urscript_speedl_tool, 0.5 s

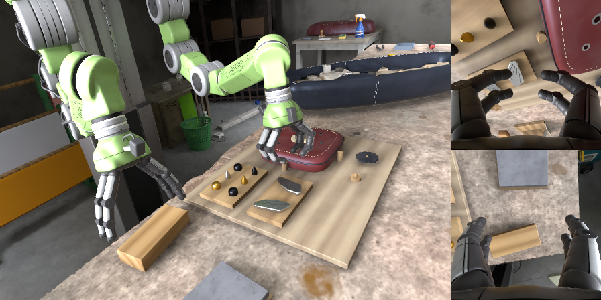R -194 337 431, 19 94 -27, -69 -7 -72, 126, tips 18 -74 147, 18 74 147, -18 74 147, -18 -74 147. L 114 386 643, 10 98 -18, 89 -1 46, 42, tips 18 29 131, 18 -29 131, -18 -29 131, -18 29 131. Base. Camera 472, -6 47 88, 99 12 0

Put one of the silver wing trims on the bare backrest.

speedl(in_tool([0.000, 0.001, 0.000, 0.00, 0.00, 0.00]), a=5) # right
rq_move(0) # right
set_thumb([0.000, 0.000, 0.000]) # right
set_index([0.000, 0.000, 0.000]) # right
set_middle([0.000, 0.000, 0.000]) # right
set_ring([0.000, 0.000, 0.000]) # right
speedl(in_tool([-0.062, -0.087, 0.022, -0.19, -0.14, -0.65]), a=5) # left
rq_move(170) # left
set_thumb([0.000, 0.000, 0.000]) # left
set_index([0.000, 0.000, 0.000]) # left
set_middle([0.000, 0.000, 0.000]) # left
set_ring([0.000, 0.000, 0.000]) # left
set_base([0.000, 0.000, 0.000])
